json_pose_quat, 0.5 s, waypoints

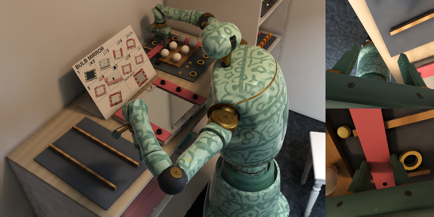R 575 -584 814, 0 1 -100, 94 -34 0, 39. L 425 314 930, 1 0 -100, 49 -87 1, 72. Base. Camera 49 1206 2029, 21 -70 -68, -97 -25 -5
{"right": {"position": [0.575, -0.584, 0.814], "rotation": [0.003, -0.819, -0.573, -0.003], "gripper": 0.039}, "left": {"position": [0.425, 0.314, 0.930], "rotation": [0.004, 0.967, 0.253, 0.006], "gripper": 0.072}, "base": [0.000, 0.000, 0.000]}

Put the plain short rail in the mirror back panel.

{"right": {"position": [0.562, -0.579, 0.873], "gripper": 0.000}, "left": {"position": [0.425, 0.315, 0.929]}}
